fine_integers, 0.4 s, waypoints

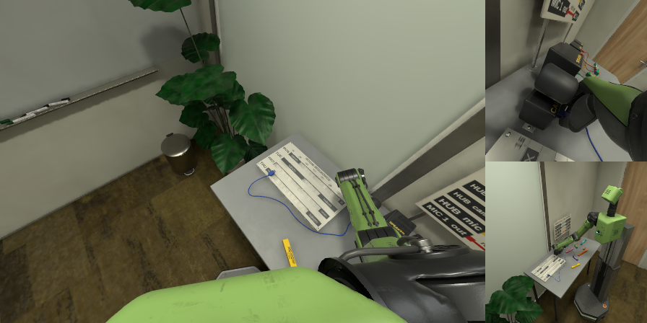R 298 -496 36, -1 -9 -100, -89 -46 5, 11, tips 14 34 124, 23 60 125, 7 60 125, -10 43 56. Base. Head -9 57. Camera 118 -9 845, 54 -8 -84, -15 -99 0
29813,-49616,3643,26131,-15885,561,1132,1445,3358,12395,2339,5994,12499,665,5988,12532,-994,4287,5558,0,0,0,-1495,9998

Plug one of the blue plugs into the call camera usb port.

30104,-50220,3678,26136,-15849,642,0,2058,5867,11388,2138,4690,12009,569,4829,12043,-991,4249,5580,0,0,5,-1475,10000
